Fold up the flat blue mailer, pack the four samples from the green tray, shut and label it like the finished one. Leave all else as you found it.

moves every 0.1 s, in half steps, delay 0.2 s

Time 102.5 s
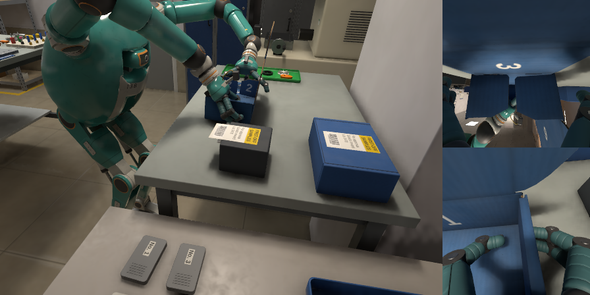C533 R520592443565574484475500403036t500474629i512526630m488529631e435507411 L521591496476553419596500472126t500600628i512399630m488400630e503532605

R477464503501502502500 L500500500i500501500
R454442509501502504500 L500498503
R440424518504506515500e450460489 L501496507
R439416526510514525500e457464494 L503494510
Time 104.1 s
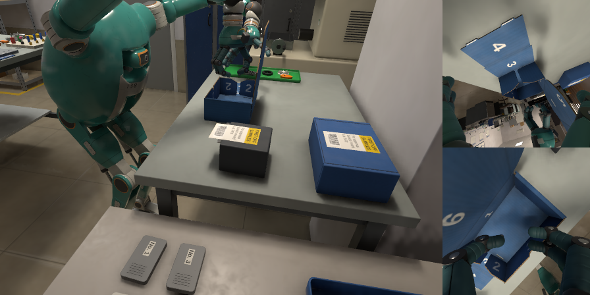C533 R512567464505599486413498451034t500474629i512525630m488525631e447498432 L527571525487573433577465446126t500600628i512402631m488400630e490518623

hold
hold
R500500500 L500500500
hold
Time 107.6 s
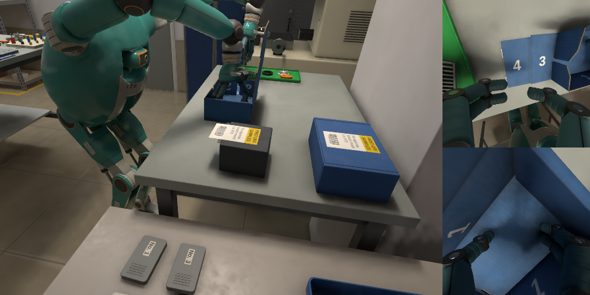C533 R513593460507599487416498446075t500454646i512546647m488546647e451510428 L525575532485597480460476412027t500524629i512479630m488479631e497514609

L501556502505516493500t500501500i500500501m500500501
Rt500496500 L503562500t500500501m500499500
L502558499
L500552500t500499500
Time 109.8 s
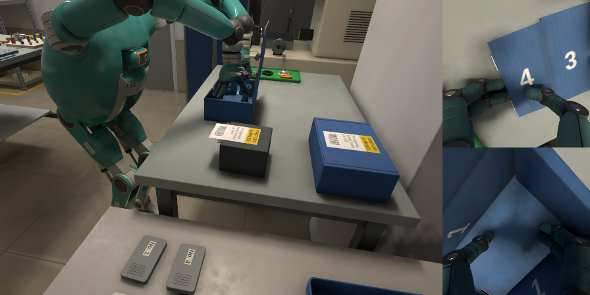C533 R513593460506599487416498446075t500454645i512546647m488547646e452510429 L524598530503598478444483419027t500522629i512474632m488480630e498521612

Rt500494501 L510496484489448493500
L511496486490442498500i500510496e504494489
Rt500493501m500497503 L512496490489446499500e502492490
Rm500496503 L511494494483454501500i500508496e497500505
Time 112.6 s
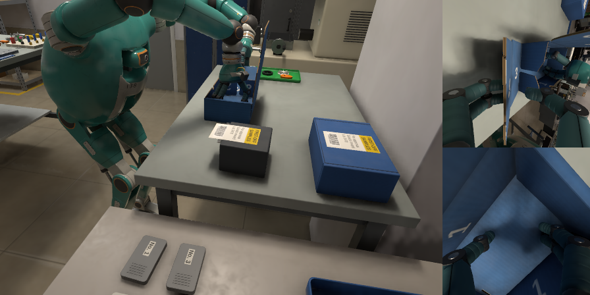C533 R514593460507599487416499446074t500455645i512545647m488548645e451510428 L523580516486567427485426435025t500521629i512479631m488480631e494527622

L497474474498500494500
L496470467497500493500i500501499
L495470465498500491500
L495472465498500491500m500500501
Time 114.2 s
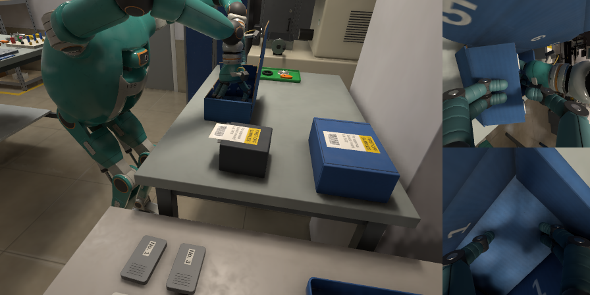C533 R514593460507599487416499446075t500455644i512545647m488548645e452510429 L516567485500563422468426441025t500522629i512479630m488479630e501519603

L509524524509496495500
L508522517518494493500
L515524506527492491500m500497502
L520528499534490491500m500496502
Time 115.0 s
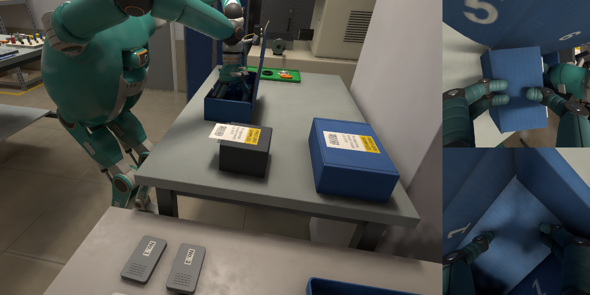C533 R514593460507599487416499446075t500455644i512545647m488548645e452510429 L520576491514580442467448421024t500521629i512479630m488481630e501511596

L509514508522492490500m500500499e499480470
L506512498522492490500m500502499
L505512493525490490500
L506514495527488489500
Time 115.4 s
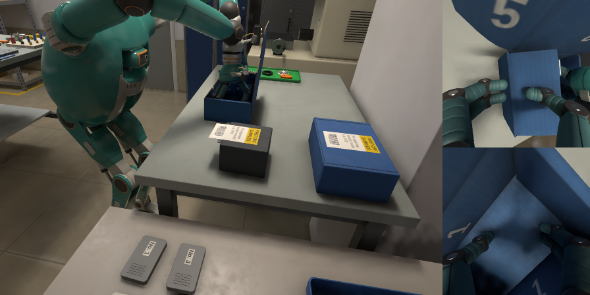C533 R514593460507599487416499446075t500455644i512545647m488548645e452511429 L521578494524586455468464413025t500521629i512479630m488478631e500506591

L507522492530486486500t500501501
L507530492533484484500
L506530495527486483500
L505524496520488484500
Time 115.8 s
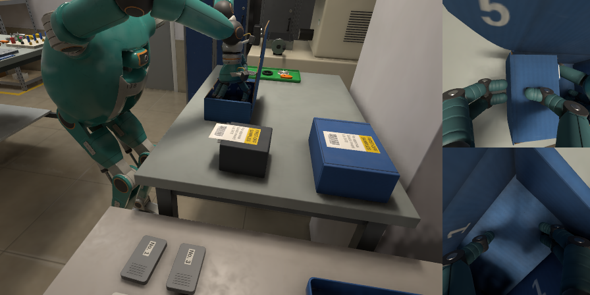C533 R514593460507599487416499446075t500454644i512545647m488548645e452511429 L522581494536590476473486405024t500521628i512479630m488479631e500502575

L513526500511492486500t500502503
L524530501503498485500t500503504e500504477
L529532505498500481500
L528528503496500480500
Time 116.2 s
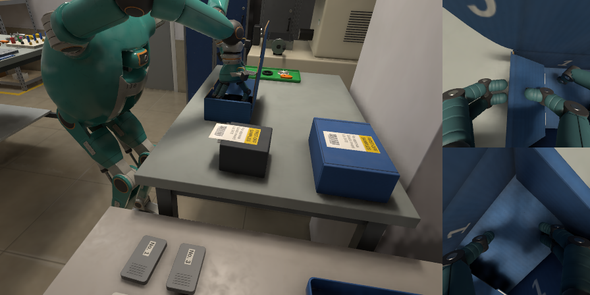C533 R513593460507599487416499446075t500454644i512545647m488547645e452511429 L524585493548587489479499402025t500522629i512479630m488479631e499502567

L528526503498498481500
L528524503497498484500t500498500
L520518502498500488500t500497499
L510510502
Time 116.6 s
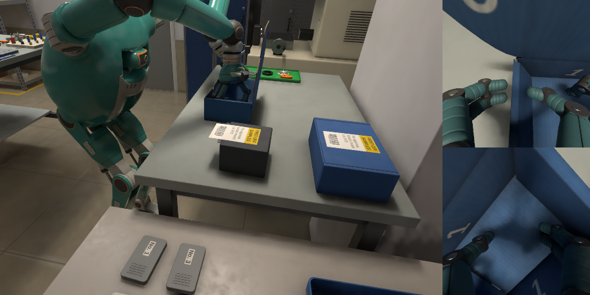C533 R514593460507599487416499446075t500454644i512545647m488548645e452511429 L529589493560579487479500402028t500525632i512479630m488479631e500504564

Lt500496498
hold
Lt500497498i500504501m500504500
L504506502t500498498m500505500
Li500505500m500505500
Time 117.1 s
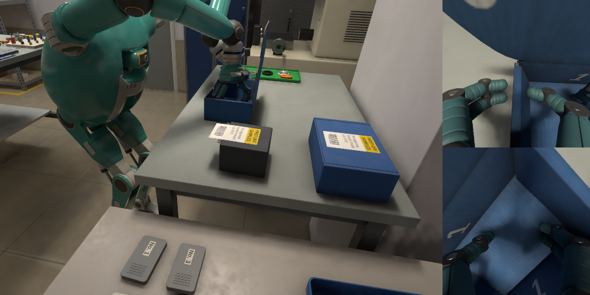C533 R514593460507599487416499446075t500454644i512545647m488548645e452511429 L530590493563576486479500402027t500524631i512479630m488480631e500505564

L503506500i500505500m500505500
L503504500i500505500m500505500
Li500505500m500505500
Li500505500m500505500
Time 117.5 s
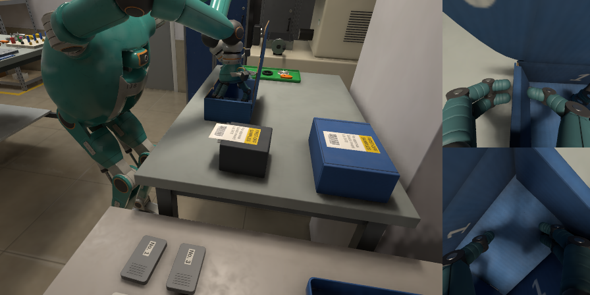C533 R514593460507599487416499446075t500454644i512545647m488548645e452510429 L531590493563576487479500402021t500524630i512485631m488486631e500505563

Li500505499m500500499
Lt500495499i500501499m500501499
Lt500492497i500502498m500503498
Lt500490496i500504497m500506497
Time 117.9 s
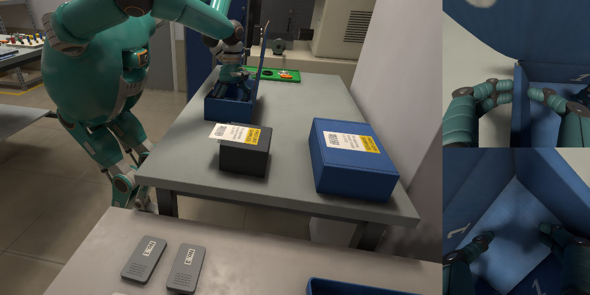C533 R514593460507599487416499446075t500454644i512545647m488548645e452511429 L530590493563576487479500402018t500524630i512488631m488488631e500505564

Lt500493497i500504498m500504498
L504506499t500498499i500501499m500501499
L503506497t500502500i500499500m500499500
L503510497501500502500m500499500
L503514497
L503514497
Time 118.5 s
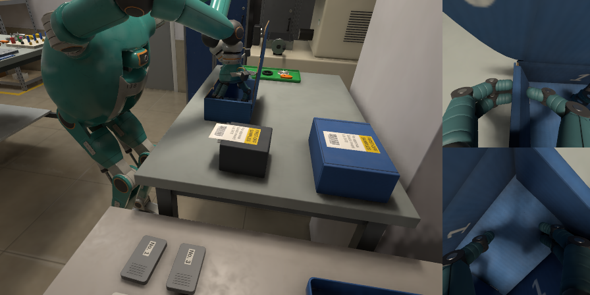C533 R514593460507599487416499446075t500454644i512545647m488548645e452511429 L530591493563576487479500402020t500524630i512487631m488487631e500506563

L503514497
L504516499t500499500
L503520500500500497500
L504522502499500496500t500498500i500501500
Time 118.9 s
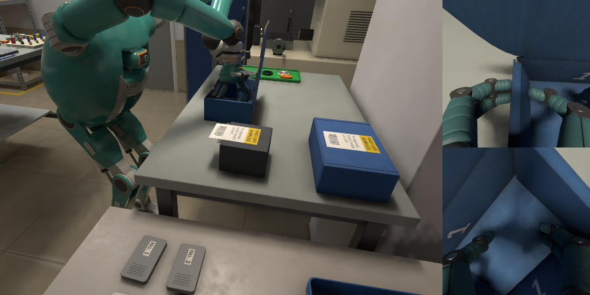C533 R514593460507599487416499446075t500454644i512545647m488548645e452511429 L530593493563577487479500402022t500526630i512487631m488487631e501507563

L504522502499500496500
L505522503
L505524503t500496499
Li500502500
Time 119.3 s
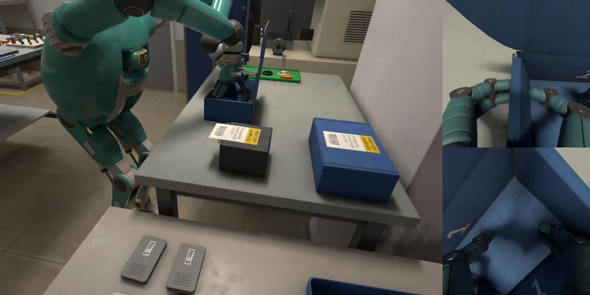C533 R513593460507599487416499446075t500454644i512545647m488548645e452511429 L530595493565575486479499402024t500527631i512486631m488486631e502508562

L507522505502500496500t500495499
L507522505m500502500
Lt500494498i500503499m500502499
Lt500490497i500504498m500503499
L507516505t500486495i500508496m500507497
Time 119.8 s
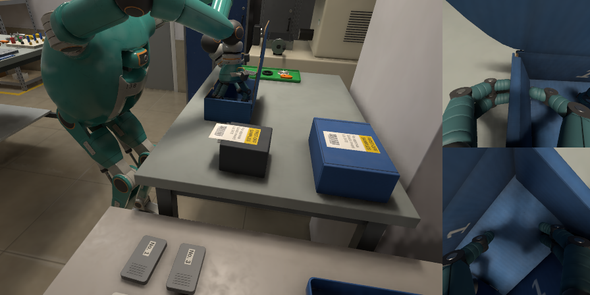C533 R513593460507599487416499446075t500454644i512545647m488547645e452511429 L530595493564576486479499402024t500527631i512486632m488486631e502509562

L508510504t500481491i500512493m500511494e498500491
L508508504t500480489i500513492m500512493
L508506504t500481490
Lt500481490i500512493
hold
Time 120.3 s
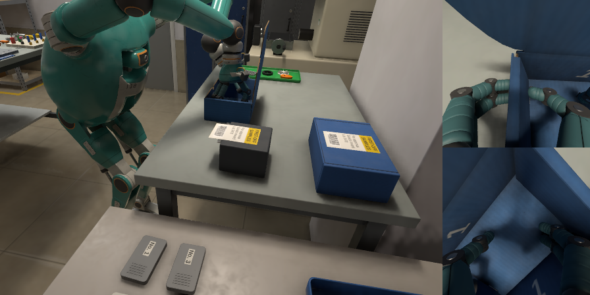C533 R513593460507599487416499446075t500454644i512545647m488547645e452511429 L530595493564576485479499402021t500525631i512487631m488487631e501508562

L507506502
hold
hold
hold
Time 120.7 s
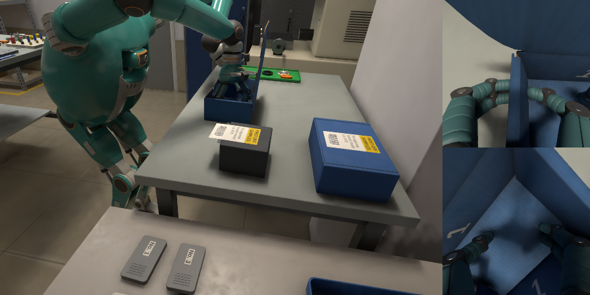C533 R513593460507599487416499446075t500454644i512545647m488548645e452511429 L530595493564576485479499402019t500524631i512487631m488487631e501508562

L507512502
L507516502
L507522505
L507528505
L505532506
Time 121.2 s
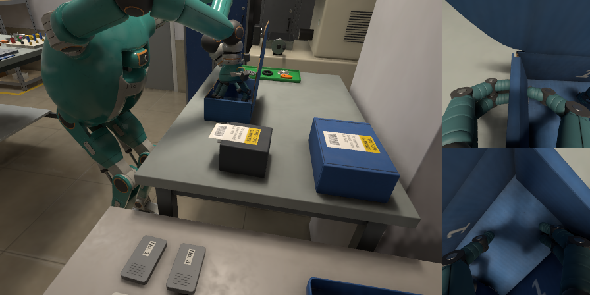C533 R513593460507599487416499446075t500454644i512545647m488547645e452511429 L530595493564576485479499402019t500524631i512487631m488487631e501508563

L505536506
hold
L505538506
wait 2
L506504498500500500500
hold
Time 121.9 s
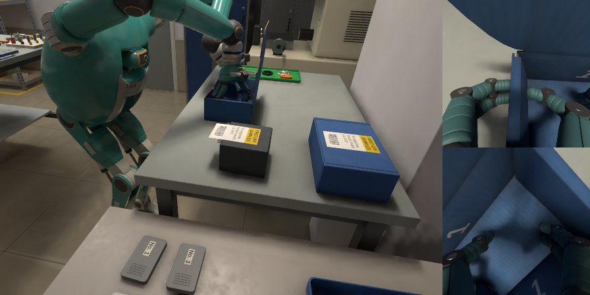C533 R513593460507599487416499446075t500454645i512545647m488547645e452511429 L530595493563576485479498402019t500523631i512487631m488487631e502508563

hold
hold
L503502497500500500500
hold
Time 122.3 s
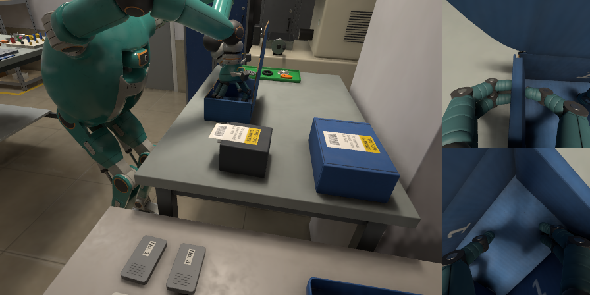C533 R514593460507599487416499446075t500455644i512545647m488548645e452511429 L531595493561577485479497402015t500520630i512488630m488488630e502508564

hold
Lt500486492i500513494m500513494
hold
L503502497500500500500
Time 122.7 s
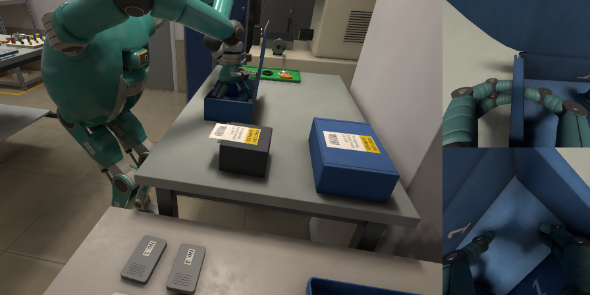C533 R514593460507599487416499446075t500455644i512545647m488548645e452511429 L531595493560578485479497402013t500519630i512489630m488488630e502508564

hold
hold
hold
hold
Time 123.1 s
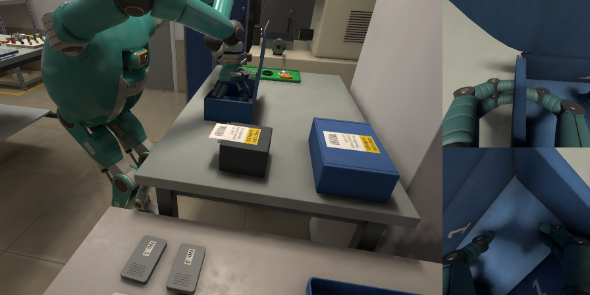C533 R514593460507599487416499446075t500455644i512545647m488548645e452511429 L531595493560579486480497402007t500515629i512491630m488491630e502508564

L501506494t500493496i500508496m500508496
L500520497501500492500t500499499i500502499m500502499
L500532497503500485500t500502500i500499500m500499500
L499536498503502487500t500503500i500497500m500497500
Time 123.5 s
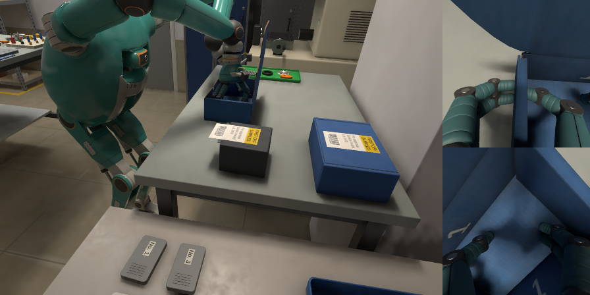C533 R514593460507599487416499446075t500455644i512545647m488548645e452511429 L531595494562578486480498402006t500515629i512491630m488491630e502508564

Lt500503500i500497500m500497500
L500536500t500502500
Lt500499500
hold
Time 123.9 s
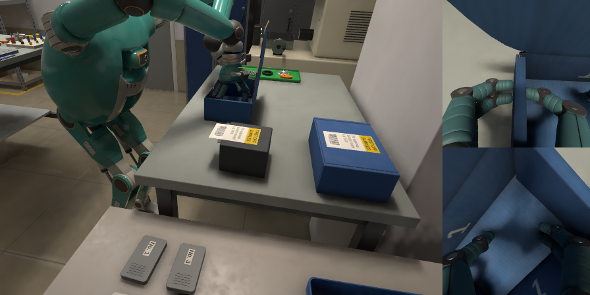C533 R514593460507599487416499446075t500454644i512545647m488548645e452511429 L531595493561578484478498403013t500518629i512488630m488488630e502509564

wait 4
L501536502
L500538500
L500542500
L500544500i500501499
hold
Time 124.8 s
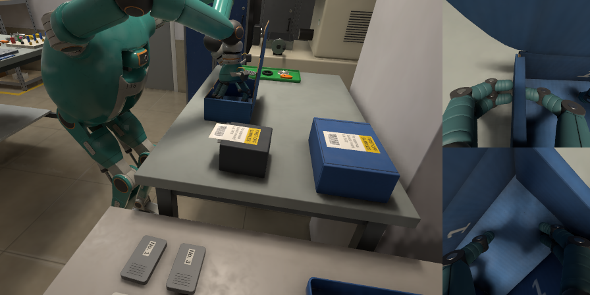C533 R513593460507599486416498446075t500454644i512545647m488548645e452511429 L531595493560578484477497403012t500517629i512487630m488487630e502509565

hold
hold
L503530500507492484500t500494500i500499500
L503516500509492485500i500499501m500500501
L502506499509492485500
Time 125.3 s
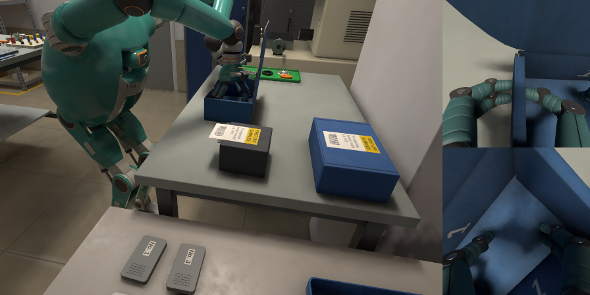C533 R513593460507599486416498446075t500454644i512545647m488548645e452511429 L530595493559579484477497403012t500516629i512487630m488487630e502509564

L503500497507492487500t500499499i500502500m500502499
Lt500493495i500506497m500506496
L503502497t500488491i500510494m500510494
Lt500488492i500509495m500510495
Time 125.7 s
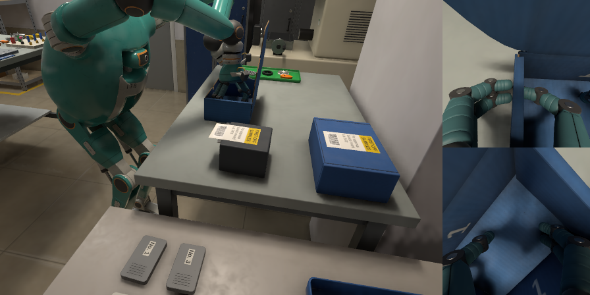C533 R514593460507599487416499446075t500454644i512545647m488548645e452511429 L530595493561578488480501402009t500513630i512488630m488488630e502508562

Lt500487492i500510495m500510495
hold
Lm500510495
Lt500487492i500510495
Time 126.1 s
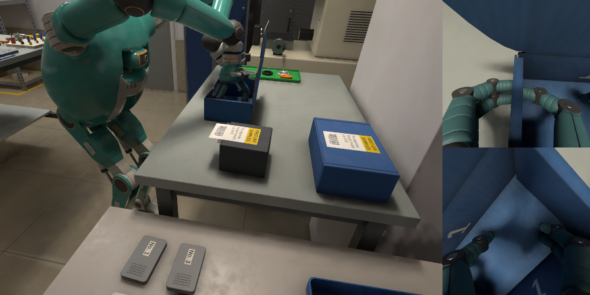C533 R514593460507599487416499446075t500454644i512545647m488548645e452510429 L531595493563577489481502402004t500511629i512490629m488490629e501508562

L502504496502498496500
hold
hold
L503510497
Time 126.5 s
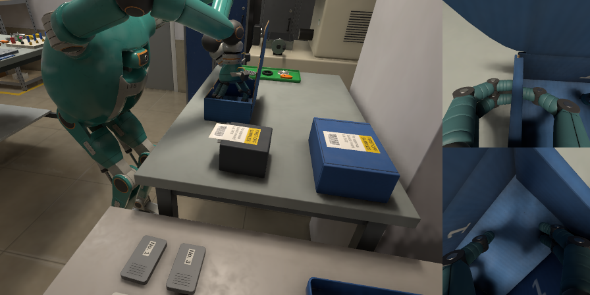C533 R514593460507599487416499446075t500454644i512545647m488548645e452510429 L531595493563577490481502402004t500511629i512490630m488490630e501508561

L502516499e497502484
L502522499
L502526499
L500532500
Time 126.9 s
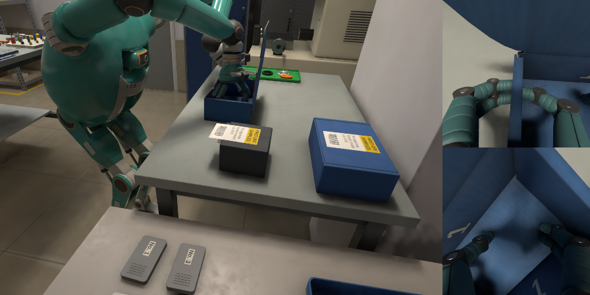C533 R514593460507599487416499446075t500454644i512545647m488548645e452511429 L531595493563577490481502402004t500511629i512490630m488490630e501508561

L500536500
hold
hold
hold
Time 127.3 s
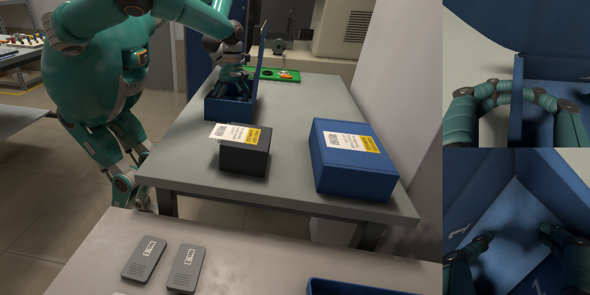C533 R513593460507599487416499446075t500454645i512545647m488548645e452511429 L531595493563577489481502402004t500511629i512490630m488490630e501508561

hold
hold
L500524500t500492495i500507497m500507497
L500514500t500498499i500502499m500502499
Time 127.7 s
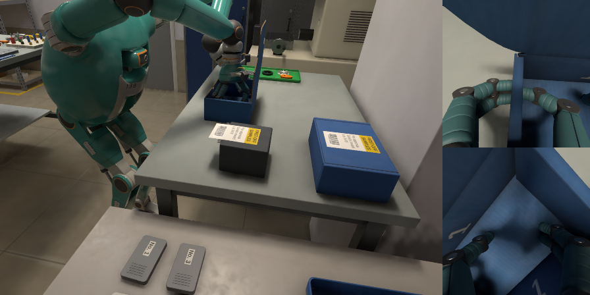C533 R513593460507599487416499446075t500454645i512545647m488548645e452511429 L531595493563577490481502402004t500511629i512490630m488490630e501508561

L500504500t500501500i500499500m500499500
R497526497 L499494498t500502500i500498500m500498500
R497496497 L500482497t500503500i500497500m500497500
R496456498 L499468498t500506500i500495500m500495500
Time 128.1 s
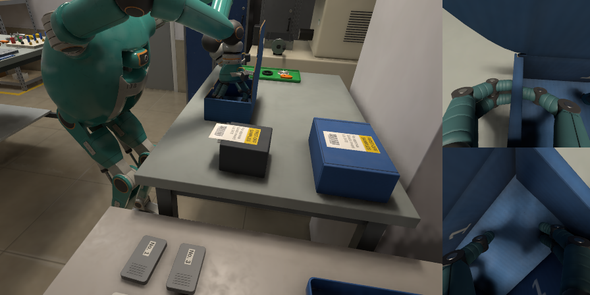C533 R514593460506599487416498446075t500454644i512545647m488548645e452511428 L530594493563577490481503402007t500513630i512488630m488488630e501508561

R488406502 L478450505t500512500i500487500m500487500
R473384501499496498500i500501500m500501500 L453436512500500503500i500489500m500489500
R456396481502480493500m500501500 L438422522499502511500e474442541
R447420453506464488500 L438416537498504523500t500503500e474442575
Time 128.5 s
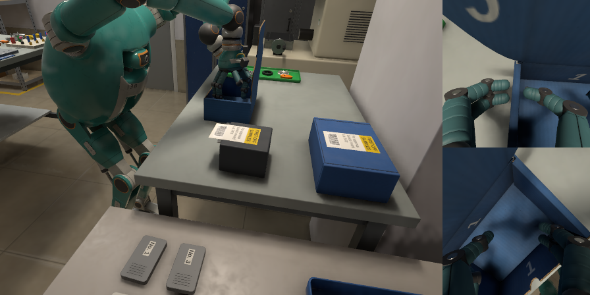C533 R510576460507599486416498445075t500453645i512545647m488546647e446502427 L525584494563577490481503402028t500523630i512478630m488478630e498501564

R445450429507450484500 L456426569495506532500e480466624
R452476415509440482500 L478442600493508539500e480494660
R458488400507440484500 L492458612491508540500e476518661
R461490388504442486500 L499466607492508538500e469530643
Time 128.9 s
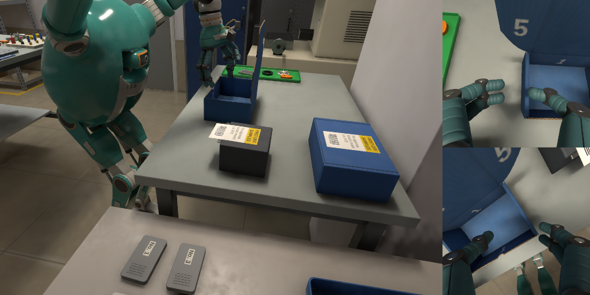C533 R499563446522597497442511419076t500453645i512546647m488546647e424499407 L515567509545588485477495403034t500526630i512475630m488475630e493493589

R467492386504452492500 L501476587494506531500
R474494392503462495500 L501482561496504524500
R484494413500472497500e454516481 L502492532
R487498436499482498500 L502500512
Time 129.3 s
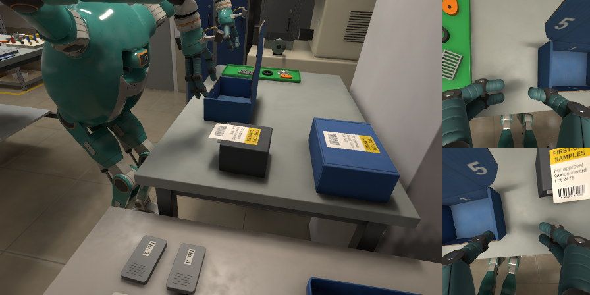C533 R492560422529595510476517405076t500453645i512546647m488546647e404508394 L514561528523595478475483405034t500526630i512475630m488475630e487499614

R494498467500490500500
hold
hold
R500502500
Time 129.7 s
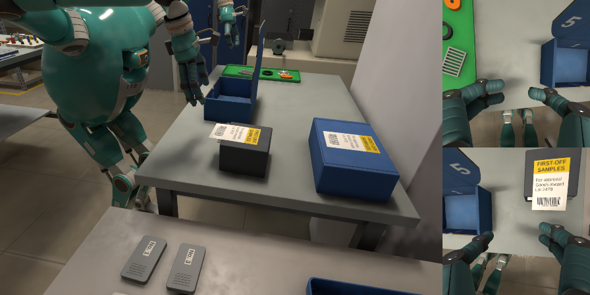C533 R490560413529595513485518403076t500453645i512546647m488546647e400509393 L514561529522595478475483405034t500526630i512475630m488475630e486500615

hold
hold
hold
R502504499
hold
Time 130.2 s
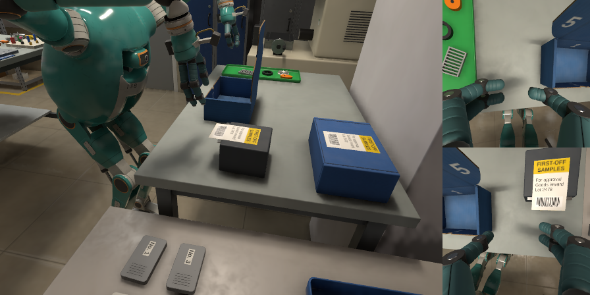C533 R490560413529595512485517403076t500453645i512546647m488546647e400509393 L514561529522595478475484405034t500526630i512475630m488475630e486500615

R500502500
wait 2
Lt500502502i500498503m500498503
Lt500508509i500488511m500488511
Lt500529517i500470517m500470517
Lt500539514i500463513m500464513
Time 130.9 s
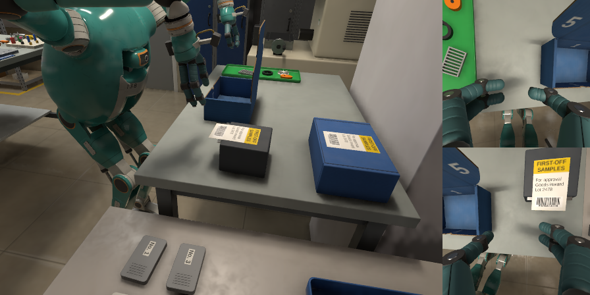C533 R490560413529595512485517403076t500453645i512546647m488546647e400509393 L514561529522595478475484405037t500528631i512473632m488473632e486500615

Lt500536505i500469505m500469505
Lt500521499
Lt500510498i500490499m500489499
hold
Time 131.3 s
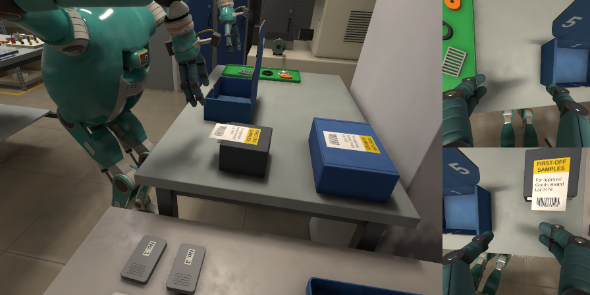C533 R490560413529595512485517403076t500453645i512546647m488546647e400509393 L514561529522595478475484405118t500569647i512433648m488434648e486500615

hold
hold
Rt500498501i500502500m500501500
Rt500491502i500509501m500508501
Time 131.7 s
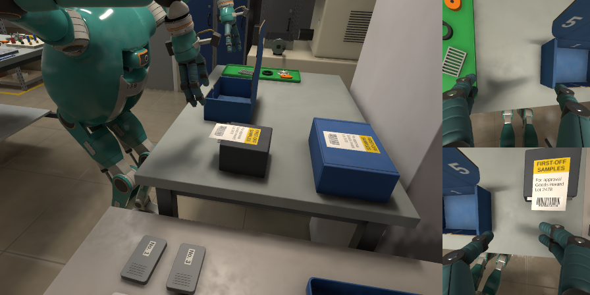C533 R490560413529595512485517403076t500453645i512546647m488546647e400509393 L514561529522595478475484405126t500575645i512426647m488426647e486500615

Rt500482503i500518502m500517502
Rt500478500i500520501m500524500
Rt500484499i500518499m500516499
Rt500491498i500511498m500511498
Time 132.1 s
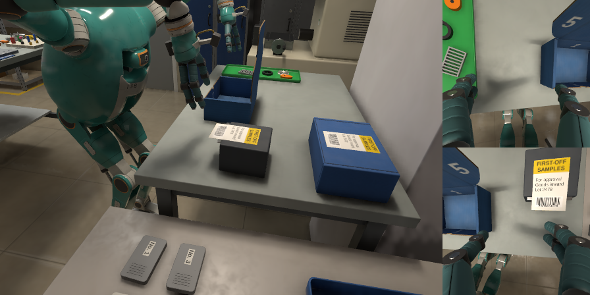C533 R490560413529595512485517403110t500436648i512563648m488563649e400509393 L514561529522595478475484405126t500575645i512426647m488426647e486500615

Rt500493499
Rt500496499
hold
Rt500501500i500501500 L505502506501502502500t500491500i500508500m500509500
